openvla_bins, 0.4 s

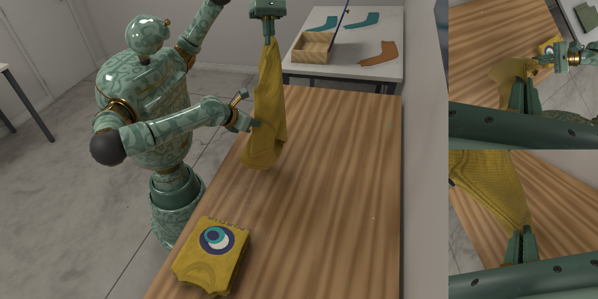R 107 -89 1002, 70 10 71, 59 47 -65, 3. L 145 -348 959, 9 99 15, -93 14 -35, 2. Base. Camera 947, -13 -74 -66

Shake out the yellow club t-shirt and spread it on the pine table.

127 128 130 129 126 126 2 127 129 130 134 132 130 0 128 128 128
